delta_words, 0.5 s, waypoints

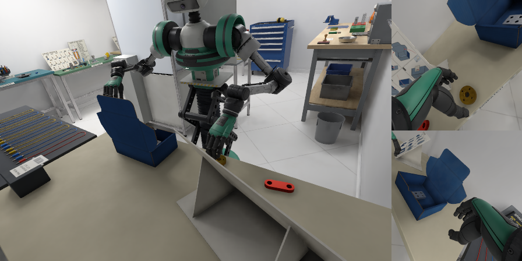R -433 359 955, -1 94 -33, -5 -33 -94, 36, tips 15 21 124, 21 72 125, 4 73 125, -13 73 121, -28 75 109. L 38 466 633, 1 100 1, 74 -1 68, 82, tips 15 2 125, 22 -95 126, 4 -95 125, -13 -96 122, -28 -96 106. Base. Camera 1333, -6 51 86, 99 11 0

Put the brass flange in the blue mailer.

R right 0 open 1t501502500i500500500m500500500r500500500l500499500 L down 50 away 1 tipaway 0t500499500i500501500m500500500r500500500 B499500500
